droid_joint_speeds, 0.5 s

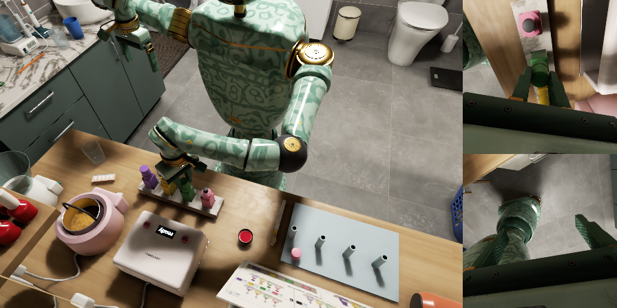R joints 148 74 -98 141 -99 129 -156, 289 -281 284, 0 0 -100, 0 -100 0, 110. L joints 93 18 -79 89 124 -122 10, 520 53 118, 0 1 -100, 98 -21 0, 27. Torso joints 252. Base. Camera 792 431 805, -50 -36 -79, -54 84 -4

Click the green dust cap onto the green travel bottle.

[0.00, 0.00, 0.00, 0.00, 0.00, 0.00, 0.00, 0.00, 0.01, 0.00, 0.00, 0.00, 0.01, 0.00, 0.00, 1.00, 0.000, 0.000, 0.000, 0.000]
